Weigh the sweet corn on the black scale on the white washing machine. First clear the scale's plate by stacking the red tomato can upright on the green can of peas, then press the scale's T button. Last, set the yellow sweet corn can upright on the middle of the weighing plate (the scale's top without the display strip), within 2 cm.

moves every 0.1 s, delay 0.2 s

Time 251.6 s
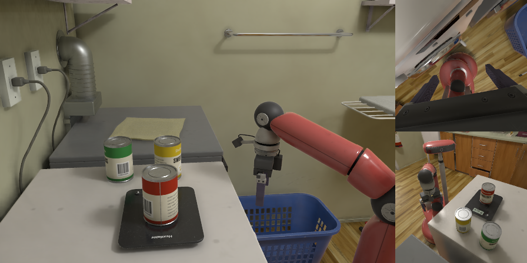C520 R550621460500600500531500595110e613597411

hold
R500496501500500501500
R500490501500499503500
R499478501501498507500
R498465501502498511500
R496456500502497514500
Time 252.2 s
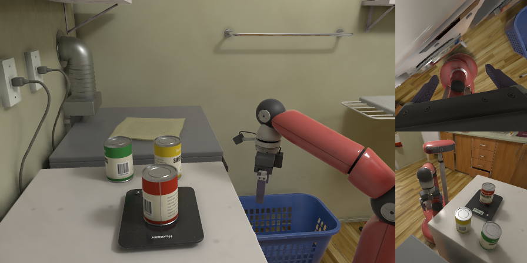C520 R549618460497600500530501595110e613597411

R494452498502496517500
R490453494503496518500
R485458488503496518500
R479465481503496518500
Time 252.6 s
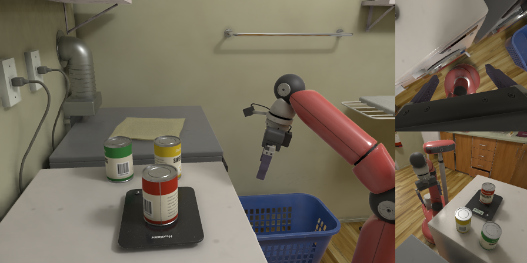C520 R547599459474597503525504597110e612597412

R474472474503496518500
R469478468503496518500
R465483463502495517500
R464486461502495517500
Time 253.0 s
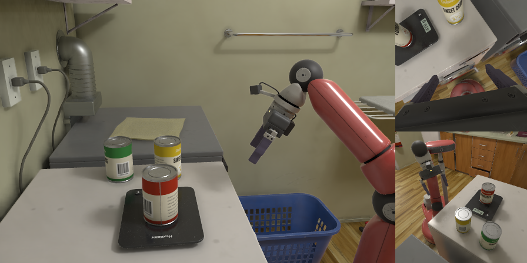C520 R537584449450586505518505598110e614597411

R464487461502496518500
R464486460503496518500
R464486460503496517500
R463487461502496517500e506503488
